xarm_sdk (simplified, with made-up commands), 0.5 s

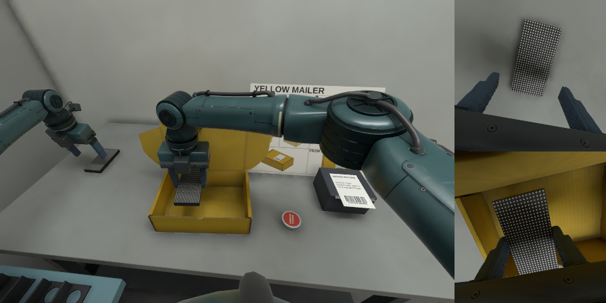R 434 149 102, 0 0 -100, 11 -99 0, 61. L 551 544 66, 17 0 -98, 2 -100 0, 87. Base. Head 7 39. Camera 114 11 479, 77 9 -63, 12 -99 0
right.set_servo_cartesian([433.6, 148.8, 102.4, -179.9, 0.1, 6.3])
right.set_gripper_position(471)
left.set_servo_cartesian([550.8, 544.4, 65.8, -180.0, -10.0, 0.9])
left.set_gripper_position(672)
base.move(0.0, 0.0, 0.0)
head.move(7.0, 39.0)

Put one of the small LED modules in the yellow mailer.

right.set_servo_cartesian([434.7, 150.0, 74.6, -179.7, -0.2, 6.0])
right.set_gripper_position(442)
left.set_servo_cartesian([550.8, 544.2, 66.3, -180.0, -10.0, 0.9])
base.move(-0.1, -0.3, 0.0)
